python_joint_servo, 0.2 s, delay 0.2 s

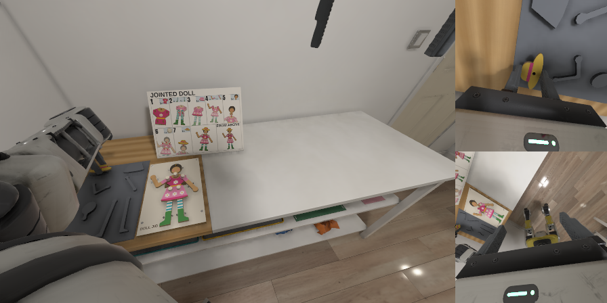R joints 150 -1 -125 62 -24 98 -132, 403 4 1285, 0 0 -100, 0 -100 0, 110. L joints 72 50 121 32 83 71 -132, 264 733 819, 1 0 -100, -74 -68 -1, 37. Torso joints 428. Base. Head 29 41. Camera 114 41 1310, 66 37 -65, 49 -87 0
right.servo_j([2.620, -0.019, -2.178, 1.081, -0.416, 1.716, -2.307])
right.gripper.move(0.110)
left.servo_j([1.254, 0.874, 2.105, 0.564, 1.441, 1.244, -2.298])
left.gripper.move(0.037)
torso.move(0.428)
base.move(0.000, 0.000, 0.000)
head.move(0.509, 0.713)

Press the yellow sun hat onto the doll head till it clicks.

left.servo_j([1.490, 0.577, 1.993, 1.009, 1.426, 1.213, -2.402])
left.gripper.move(0.029)
